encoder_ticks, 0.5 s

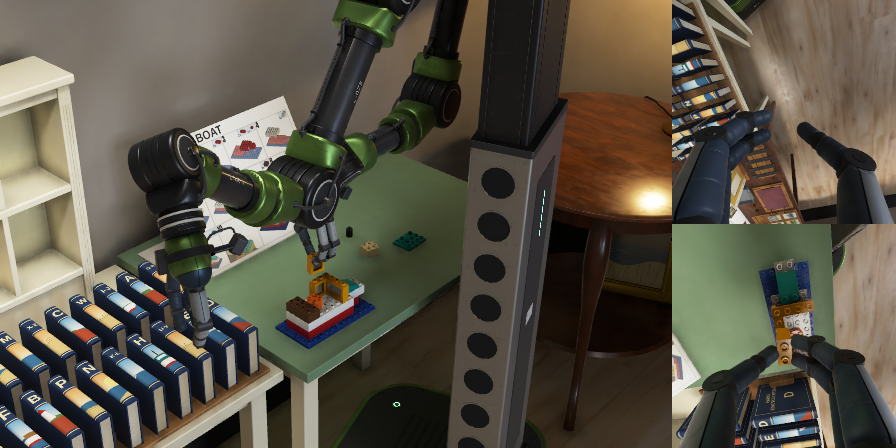R joints -81 12 85 -39 -105 -82, 209 209 893, -2 0 -100, -91 42 2, 11, tips 0 -14 145, 12 15 147, -12 14 147. L joints 80 31 97 -35 -102 -136, 114 782 1127, 0 0 -100, -77 64 0, 28, tips 0 23 145, 12 -22 147, -12 -21 146. Torso joints 731. Base. Camera -534 1718 1967, 36 -78 -51, -91 -42 1
1122,2188,3010,1609,848,1118,11,0,-14,145,12,15,147,-12,14,147,2962,2402,3150,1654,885,504,28,0,23,145,12,-22,147,-12,-21,146,731,0,0,2048

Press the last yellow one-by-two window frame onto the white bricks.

1074,2180,2995,1642,876,1131,0,0,-6,142,12,8,144,-12,6,144,2962,2402,3150,1655,885,504,28,0,23,145,12,-22,147,-12,-22,146,731,0,0,2048
